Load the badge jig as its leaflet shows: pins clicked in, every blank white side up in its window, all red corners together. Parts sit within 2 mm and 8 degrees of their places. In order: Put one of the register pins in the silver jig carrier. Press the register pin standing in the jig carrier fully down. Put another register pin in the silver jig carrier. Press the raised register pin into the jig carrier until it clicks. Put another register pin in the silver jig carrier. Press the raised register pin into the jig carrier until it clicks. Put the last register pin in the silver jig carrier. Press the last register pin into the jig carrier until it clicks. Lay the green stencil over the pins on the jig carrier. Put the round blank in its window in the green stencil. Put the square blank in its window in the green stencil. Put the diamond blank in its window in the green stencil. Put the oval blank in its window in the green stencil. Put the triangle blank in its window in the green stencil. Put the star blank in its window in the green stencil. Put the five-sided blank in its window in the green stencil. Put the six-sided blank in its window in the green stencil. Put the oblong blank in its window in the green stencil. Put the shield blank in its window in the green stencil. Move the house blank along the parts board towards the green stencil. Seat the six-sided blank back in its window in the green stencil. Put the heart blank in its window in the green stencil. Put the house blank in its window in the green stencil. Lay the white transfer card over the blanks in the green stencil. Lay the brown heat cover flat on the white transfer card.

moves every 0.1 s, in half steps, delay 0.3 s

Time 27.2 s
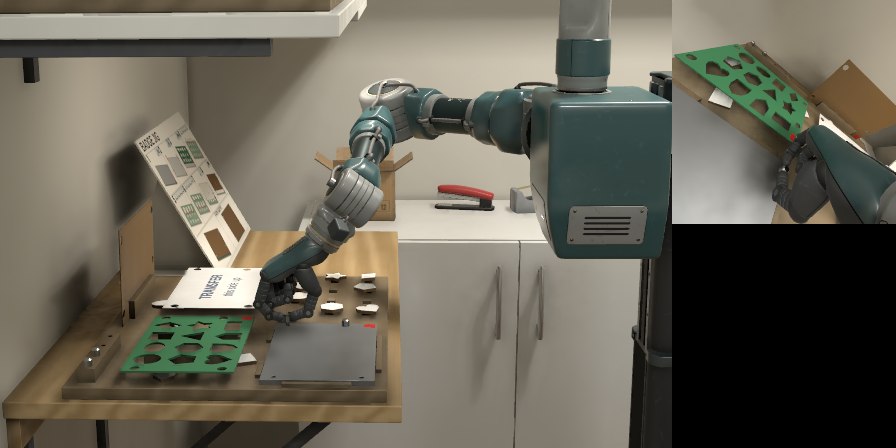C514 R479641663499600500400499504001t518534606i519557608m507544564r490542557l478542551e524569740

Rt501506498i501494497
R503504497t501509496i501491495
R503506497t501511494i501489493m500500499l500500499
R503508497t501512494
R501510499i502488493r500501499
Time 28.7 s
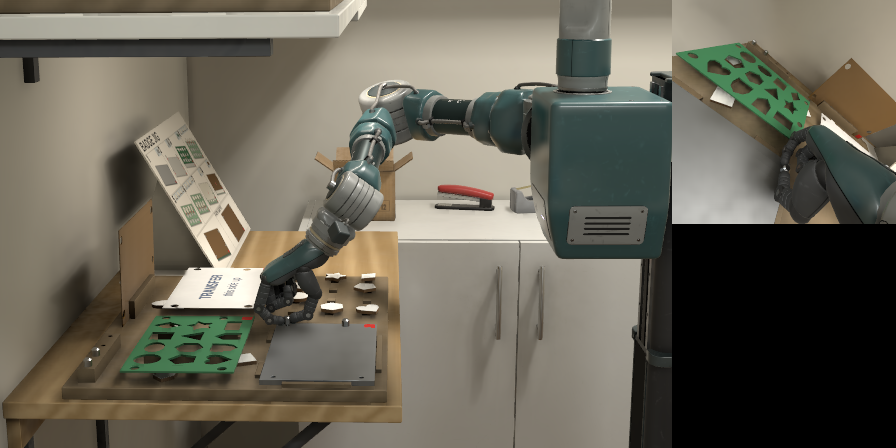C514 R479642663500600500400500504001t516535605i522557608m507545562r490543556l478542551e524569739

R519482497t500495500i500507500m500499504r500498502l500499502
R524492497t501497500i495508501m500499506r500497504l500499503
R520504498i493507501r500498507l501498506
R511512498i493503501m500500506
R506514497t501500500m500500505r500500503l500500503
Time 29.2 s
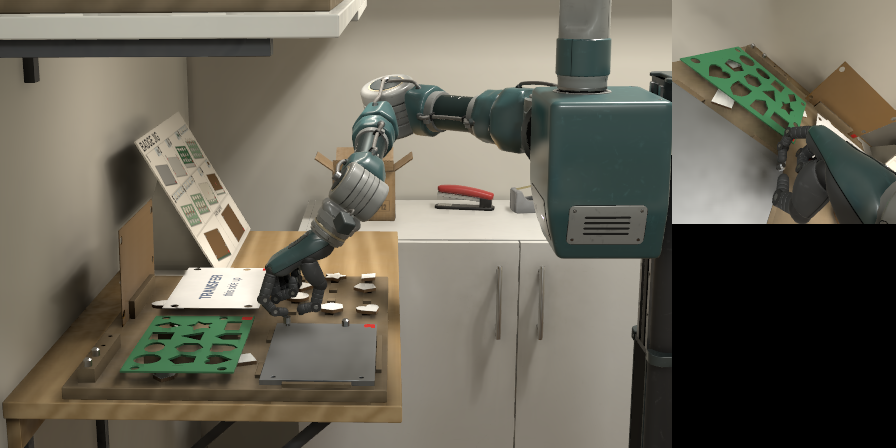C514 R482638663500600500400500504007t516530606i527560607m507545564r490542557l478541552e525567740

R503516497501500499500i497501501m500499505r500500502l500500502
R503518500r500500502l500500502
R503518500i497503503
Ri497504504r500500502
R504516502i497505505l500499501
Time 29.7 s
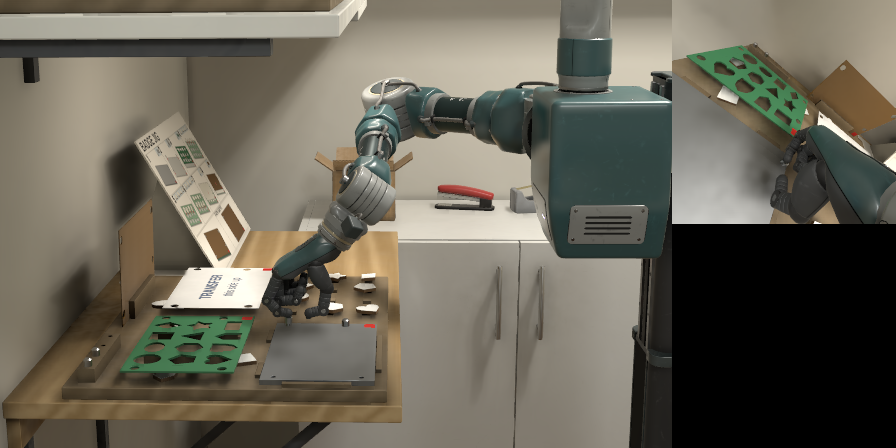C514 R484640663499600500400499504008t517529606i519562605m507544573r490541564l478540558e525568740

Ri497506506
Ri497507507
hold
Ri497506506
R504512502i497507506
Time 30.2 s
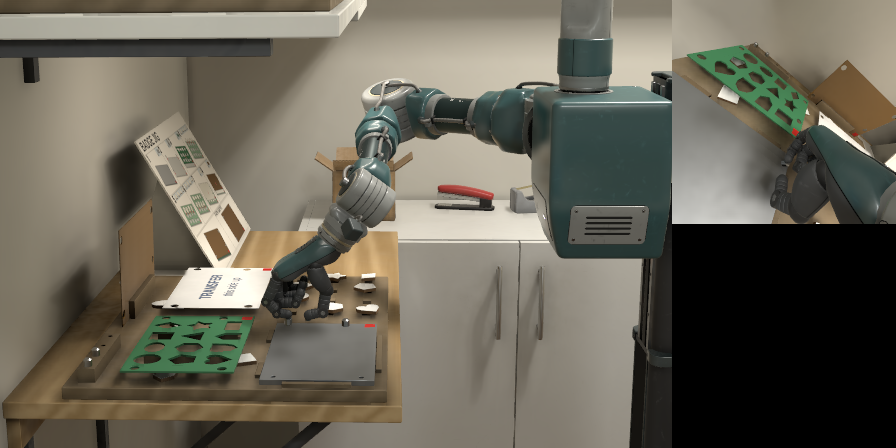C514 R484640663498600500400498504008t517529606i518562605m507543574r490541566l478539560e525569740

R504506502
R501498501i497507505
R494486497i497507504
R481472490
R459466475i499502500e477472475
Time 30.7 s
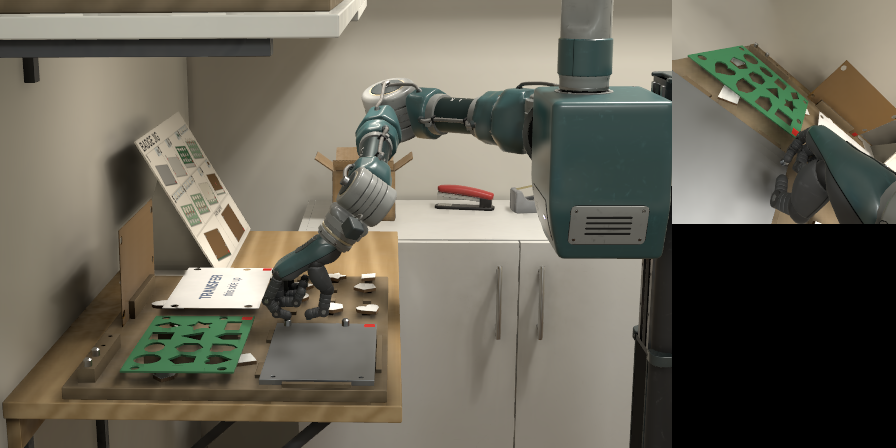C514 R484640663499600500400499504009t517529606i517564609m507543574r490541566l478539560e525569740

R438468459i501496496
R415478445i501494496
R401488438
R393492435e450496424
R393492435
